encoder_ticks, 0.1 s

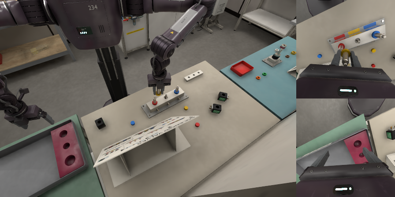R joints 113 61 -129 108 -69 5 134, 440 -322 1003, 0 0 -100, 0 100 0, 110. L joints 100 70 -113 126 -76 -6 139, 358 277 995, 1 0 -100, 10 100 0, 30. Torso joints 835. Base. Camera 834 143 1620, -58 9 -81, 18 98 -2
3339,2746,577,3278,1261,2101,3572,110,3182,2846,757,3487,1183,1977,3634,30,835,0,0,2048

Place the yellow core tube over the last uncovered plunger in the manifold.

3338,2743,576,3275,1262,2102,3571,110,3170,2953,757,3492,1176,1956,3722,0,835,0,0,2048
